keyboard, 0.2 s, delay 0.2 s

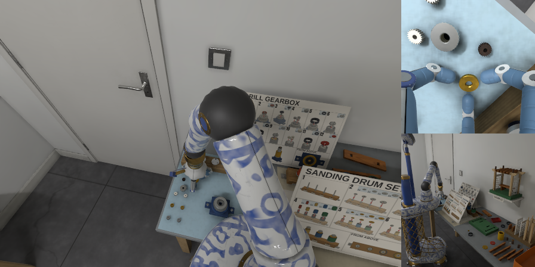R -20 781 368, 0 100 0, 18 0 98, 38, tips 0 -28 132, 23 14 132, -23 13 132. Base. Camera 780, 0 78 63, 100 0 0

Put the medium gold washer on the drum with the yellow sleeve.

> f1 x8 thumb 0 5 1 index -5 -3 0 middle 4 -2 0
